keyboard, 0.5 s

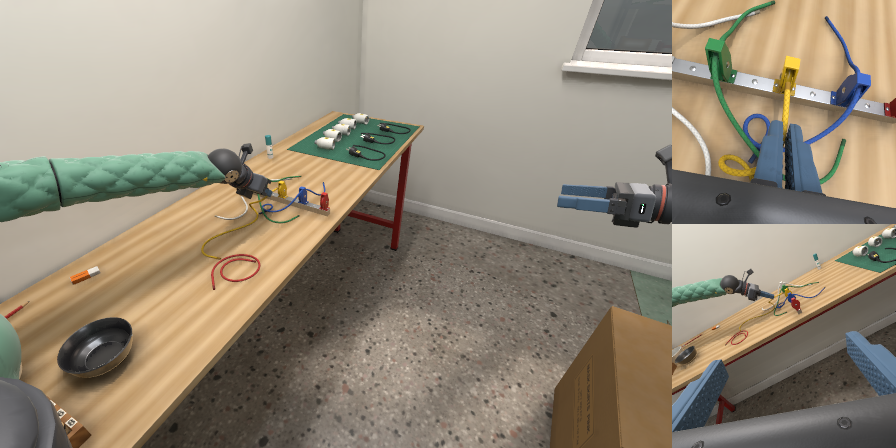R 452 341 575, -82 20 54, 58 24 78, 110. L -215 526 911, 33 72 61, 88 0 -48, 5. Camera 1406, 0 58 82, 100 0 0

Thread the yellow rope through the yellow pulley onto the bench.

L> d2 r1 w2 x5
